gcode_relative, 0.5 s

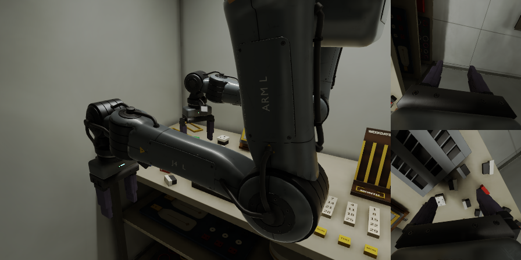R 401 -181 137, 1 0 -100, 50 87 0, 94. L 330 230 132, 0 0 -100, 0 100 0, 60. Base. Camera -105 532 500, 55 -76 -35, -81 -58 -1

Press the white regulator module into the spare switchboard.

T1 G91 G1 X9.6 Y-82.5 Z-43.7 A0.1 B0.1 C2.6 S63.0
